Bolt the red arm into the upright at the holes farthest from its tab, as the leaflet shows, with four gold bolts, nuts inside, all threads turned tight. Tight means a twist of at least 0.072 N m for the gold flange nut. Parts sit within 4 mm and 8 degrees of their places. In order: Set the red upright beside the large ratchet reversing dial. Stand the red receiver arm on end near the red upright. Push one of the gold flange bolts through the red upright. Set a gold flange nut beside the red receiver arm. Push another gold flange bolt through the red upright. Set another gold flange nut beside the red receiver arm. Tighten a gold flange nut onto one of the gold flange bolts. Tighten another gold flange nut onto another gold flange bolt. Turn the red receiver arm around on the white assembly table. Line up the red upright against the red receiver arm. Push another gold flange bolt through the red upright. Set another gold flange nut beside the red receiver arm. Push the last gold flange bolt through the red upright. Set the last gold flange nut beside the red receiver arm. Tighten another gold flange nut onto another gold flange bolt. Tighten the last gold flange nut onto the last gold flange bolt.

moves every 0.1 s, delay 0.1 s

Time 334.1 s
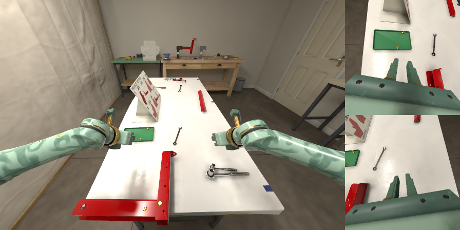C535 R555595346485574566598500522018e626562276 L457596347513575565598500481037e388562275 E500535

L506519542496494500500
L506521547496494501500
L506522549496493501500
L507521549496493500500
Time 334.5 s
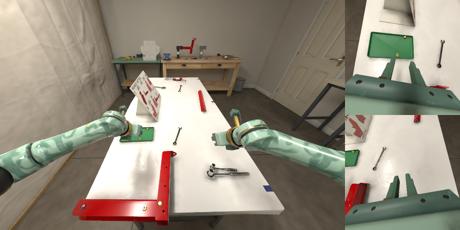C535 R555595346485574566598500522018e626562276 L459604364507579561599500489038e399566285 E500535

L507521549496493500500
L507521548497493501500
L507520545497494501500
L505515534498495500500
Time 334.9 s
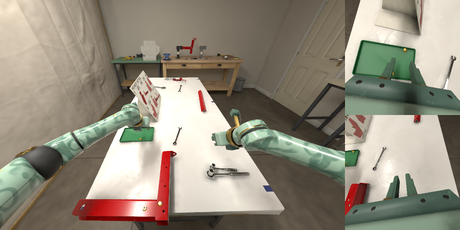C535 R555595346485574566598500522018e626562276 L462614386501583555600500500038e420566296 E500535

L503509523499496500500
L501504512
hold
hold
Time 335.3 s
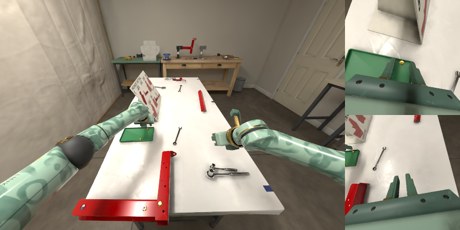C535 R555595346485574566598500522018e626562276 L464620397498585552600500505038e438564302 E500535

hold
L500499500
hold
hold
L500500501500500500481
